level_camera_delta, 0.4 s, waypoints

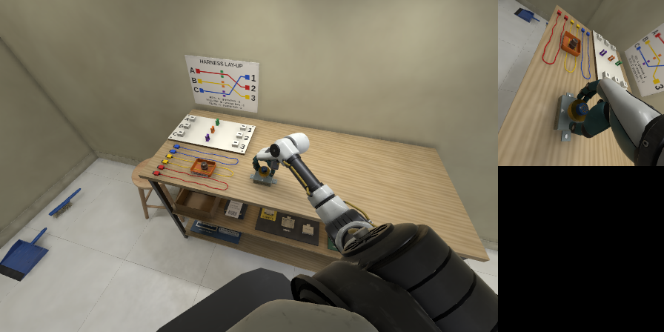R 65 650 545, 1 100 0, -81 1 58, 51, tips 15 14 125, 24 79 125, 6 79 125, -10 40 66, -21 39 60. Base. Head -31 48. Camera 714, 0 75 66, 100 0 0

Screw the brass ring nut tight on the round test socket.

R501499502499410501499t500500500i500500500r500500500l500499500 B500500500 E501500
